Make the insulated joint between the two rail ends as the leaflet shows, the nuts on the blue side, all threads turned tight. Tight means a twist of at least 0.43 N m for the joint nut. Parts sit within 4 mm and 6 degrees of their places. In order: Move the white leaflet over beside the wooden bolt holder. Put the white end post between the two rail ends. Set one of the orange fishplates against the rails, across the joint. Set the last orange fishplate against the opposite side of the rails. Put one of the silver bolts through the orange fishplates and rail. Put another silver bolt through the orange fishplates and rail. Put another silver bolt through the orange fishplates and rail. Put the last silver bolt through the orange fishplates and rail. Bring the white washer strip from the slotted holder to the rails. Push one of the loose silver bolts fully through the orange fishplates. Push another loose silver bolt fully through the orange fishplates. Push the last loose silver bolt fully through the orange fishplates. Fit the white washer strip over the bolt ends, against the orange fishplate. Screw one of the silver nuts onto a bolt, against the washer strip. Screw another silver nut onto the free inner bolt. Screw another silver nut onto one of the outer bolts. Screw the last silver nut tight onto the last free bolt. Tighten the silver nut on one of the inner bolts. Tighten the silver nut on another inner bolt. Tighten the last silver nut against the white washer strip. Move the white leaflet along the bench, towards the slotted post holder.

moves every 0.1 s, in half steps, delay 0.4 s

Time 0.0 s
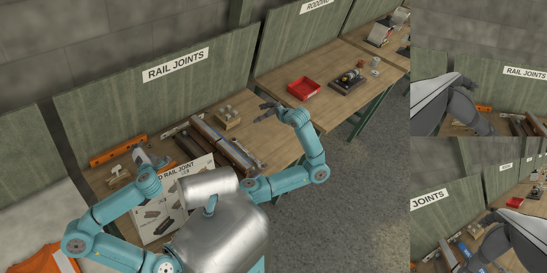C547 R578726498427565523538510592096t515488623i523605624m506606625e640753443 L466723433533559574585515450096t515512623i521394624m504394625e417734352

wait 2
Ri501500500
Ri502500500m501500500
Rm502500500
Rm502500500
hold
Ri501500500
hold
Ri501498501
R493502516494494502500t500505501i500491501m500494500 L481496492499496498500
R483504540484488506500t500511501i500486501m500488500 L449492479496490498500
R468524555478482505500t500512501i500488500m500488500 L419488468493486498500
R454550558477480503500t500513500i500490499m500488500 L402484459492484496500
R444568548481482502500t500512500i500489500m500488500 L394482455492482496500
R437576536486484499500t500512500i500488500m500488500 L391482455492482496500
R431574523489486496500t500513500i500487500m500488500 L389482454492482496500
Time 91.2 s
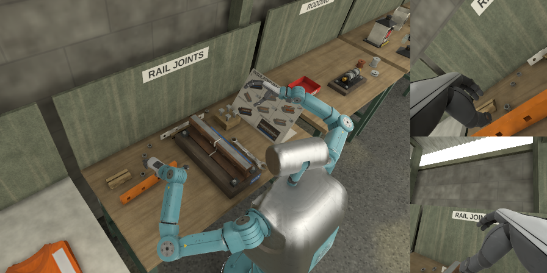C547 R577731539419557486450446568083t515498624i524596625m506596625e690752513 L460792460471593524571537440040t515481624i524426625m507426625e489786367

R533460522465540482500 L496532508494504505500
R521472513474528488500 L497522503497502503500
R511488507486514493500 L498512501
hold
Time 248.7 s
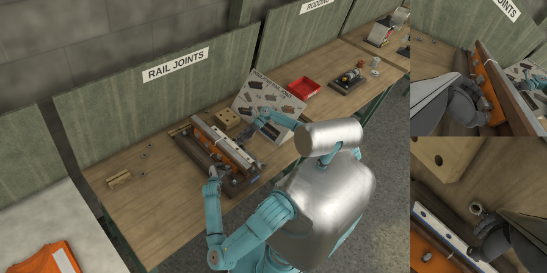C547 R573814537423505436504600503030t515524625i524569625m507569625e659772516 L551803477578533553562475426032t515478624i524431625m506430625e539795362

Lt500501500i500501500m500502500
Lt501493499i499503499m499503499
Lt501485496i499506497m500505497
Lt502478494i498510497m499508496
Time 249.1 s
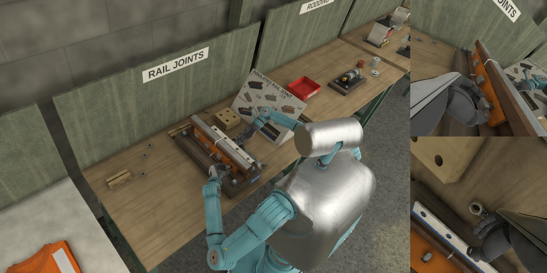C547 R573814537423505436504600503030t515524625i524569625m507569625e659772516 L551803477578534553562475426024t515475624i524436626m507436625e539795362

Lt502480494
Lt502480494i498511497m499509496
hold
hold
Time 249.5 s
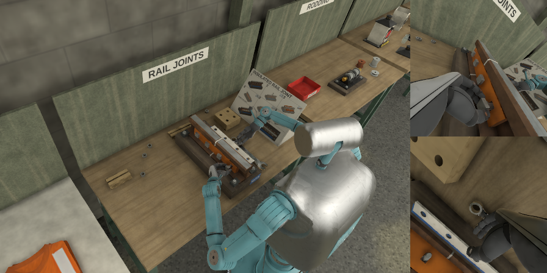C547 R573814537423505436504600503030t515524625i524569625m507569625e659772516 L551803477578534553562475426021t515474624i524437625m506437625e539795362

L500500500505500503500
L502500499512500508500
L500500497517500514500
L500500497520500518500
L500498500520500518500
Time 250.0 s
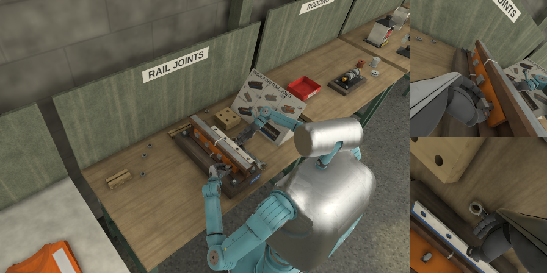C547 R573814537423505436504600503030t515524625i524569625m507569625e659772516 L551803477578533553562475426020t515473624i523437625m506437625e539795362

L500500500516500513500
L503500503509500508500
L507500505
L511500507
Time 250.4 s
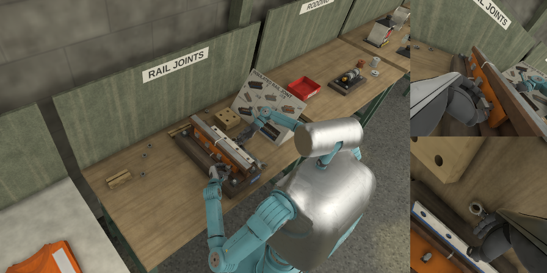C547 R573814537423505436504600503030t515524625i524569625m507569625e659772516 L551803477575534557563489423020t515473624i523437625m506437625e541795359

L511500507
L509500508
L509500508
L508500506t501481495
